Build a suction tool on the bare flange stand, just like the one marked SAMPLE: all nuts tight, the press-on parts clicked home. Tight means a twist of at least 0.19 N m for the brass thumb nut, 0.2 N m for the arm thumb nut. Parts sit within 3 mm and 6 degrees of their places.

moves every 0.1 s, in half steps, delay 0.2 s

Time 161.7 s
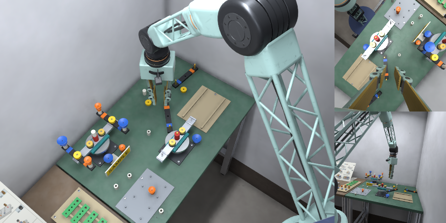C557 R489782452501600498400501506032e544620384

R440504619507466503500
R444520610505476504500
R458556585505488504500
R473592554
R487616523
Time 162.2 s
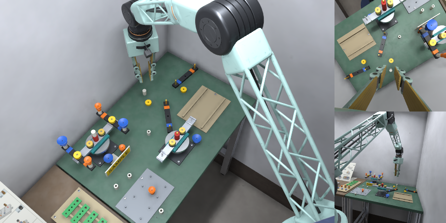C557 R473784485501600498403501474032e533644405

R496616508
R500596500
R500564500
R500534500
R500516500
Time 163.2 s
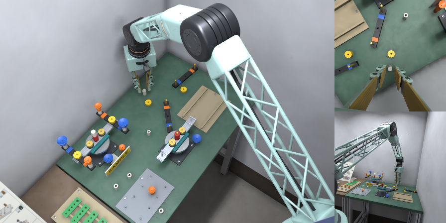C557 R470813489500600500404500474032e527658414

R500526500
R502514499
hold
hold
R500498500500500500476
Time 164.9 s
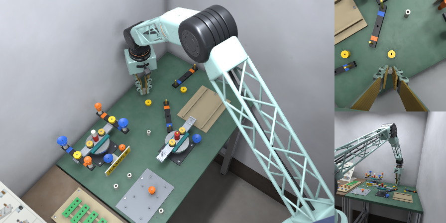C557 R470816489500600500404500473016e526659414

R512388478499494498500
R525400452499488498500
R538420427496484498500
R546450407496484498500
R551476396496482498500
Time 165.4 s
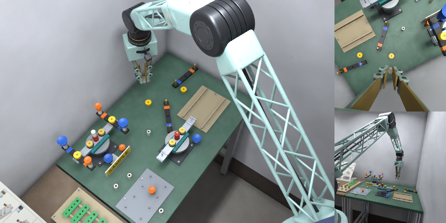C557 R473790484499600501405500469016e534642404

R555494391495482496500
R556498390495482496500
R556500390495482496500
R558500389495482496500
R556500390495482496500
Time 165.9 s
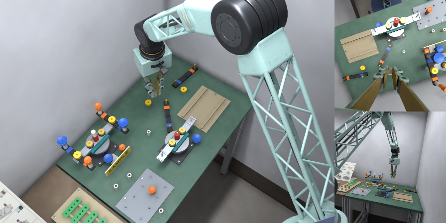C557 R486783458499600502411500454016e543622386

R555500391495482496500
R553502395493484497500
R550504402493490497500
R540506423495494496500
R530506444
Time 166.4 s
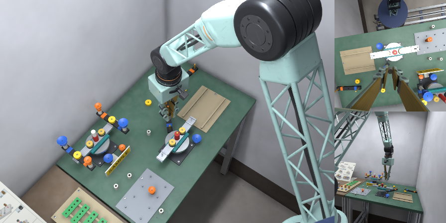C557 R502783427499600502420500440016e553607367

R516506470
R507506488
R501504497497500499500
hold
R500500500
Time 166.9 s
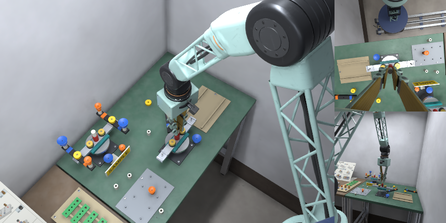C557 R507784416501600500421500438016e554605364

hold
R500502500
R500506500
R500510500
R500512500
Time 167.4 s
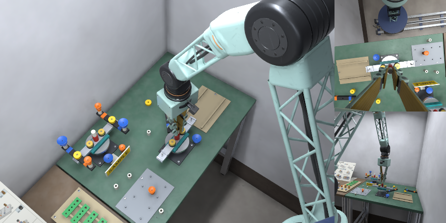C557 R507785417500600500421500438016e554605365

R500510500
R500506500
hold
hold
R500504500
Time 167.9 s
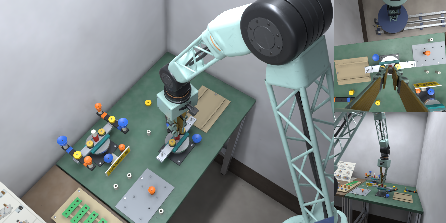C557 R507787417500600500421500438016e553606366

R500510500
R500514500
R500518500
R500518500
R500518500
hold
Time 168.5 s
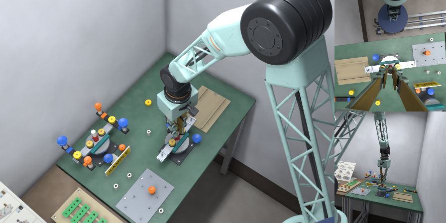C557 R507787417500600500421500438016e553606366

hold
R500508500
R500498500
R500496500
hold
hold
R500500500
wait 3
R500500500500500500510
R500500500500500500509
hold
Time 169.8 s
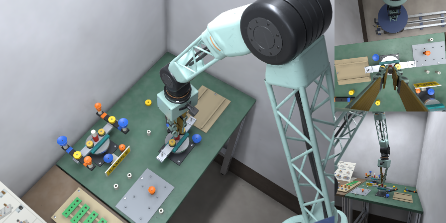C557 R507787417500600500421500438016e553606366

hold
R500492500
R500470500
R501452516500498500513
R503454555500492500500
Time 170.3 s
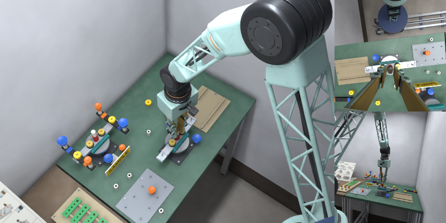C557 R507786417500600500421500438025e554605365

R506470592497478499500
R508486610497458499500
R510498611500440500500
R506504609503432501500
R508504605503430501500
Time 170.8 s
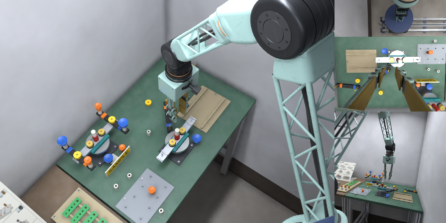C557 R509777435500600498437499422038e558608373

R508500603504428499500
R508502605506428501500
R507504604506428501500
R508504605503428501500
R508502605503428501500
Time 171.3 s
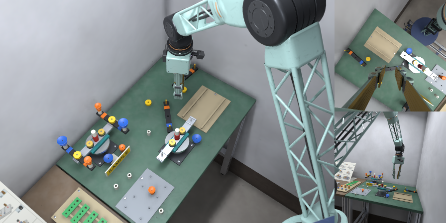C557 R510777462500600498497498400038e557617389

R509502607506428501500
R508502610506428501500
R509508614506436501500
R508522620504454502500
R507546604506474501500
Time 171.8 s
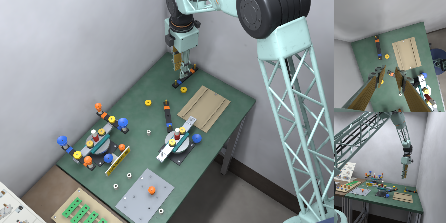C557 R512777487500600498554498416038e557627402

R503590563
R502622521506498501500
R501632502
R501622502
R500598500
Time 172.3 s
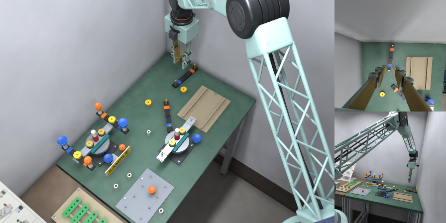C557 R513797508500600498573498431038e554648422

R502568499
R502534499
R500514500
hold
hold
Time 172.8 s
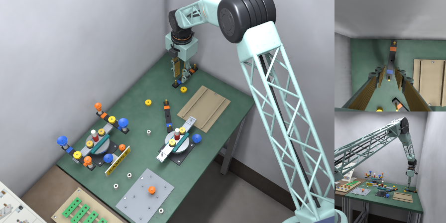C557 R513816508500600499572499431038e552655426

hold
hold
R502512499
R502524499
R500528500500502500500
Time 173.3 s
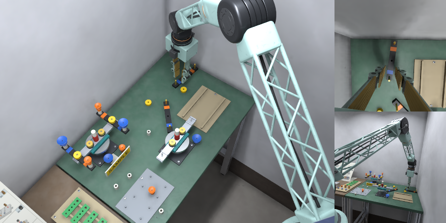C557 R513817508500600500572500431038e552656426

R500522500
R500512500
R500506500
hold
R500500500500500500474
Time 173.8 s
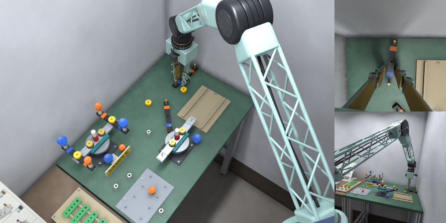C557 R513822508500600500572500430038e551658428

hold
hold
hold
hold
hold
hold
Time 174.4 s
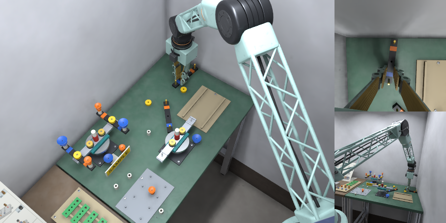C557 R513822508500600500572500430023e551658428

hold
R500478500
R500454500
R500420500
R500400500
R501382497499504498500
